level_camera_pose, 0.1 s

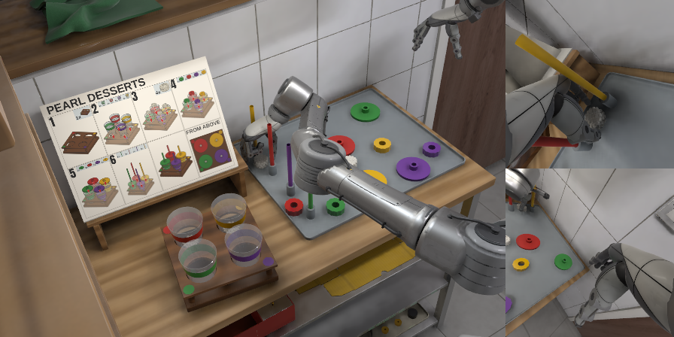R 456 865 1378, 0 100 0, -80 0 60, 104, tips 9 -10 133, 25 112 135, 6 113 135, -11 113 131. L -67 1079 1210, 0 99 -14, 100 1 6, 36, tips 13 -15 134, 16 -87 135, 7 -47 80, -11 -43 71. Base. Camera 1112, -5 68 73, 100 8 0
R614716595500600500420500560104t500500500i500500500m500500500r500500500 L483770553500599486600501506036t500500500i500500500m500500500r500500500 B500500500

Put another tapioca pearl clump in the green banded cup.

L483770553500599486600501506030t501494500i500504500m500501500
